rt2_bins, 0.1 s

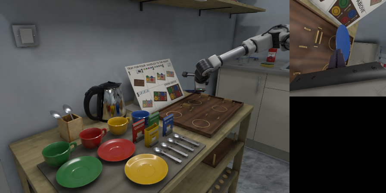R 803 -5 129, 58 -39 -71, 59 -39 70, 2. Base. Camera 30 752 461, 83 -44 -34, -47 -88 -1

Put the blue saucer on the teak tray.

0 131 125 123 128 127 126 255 128 128 128
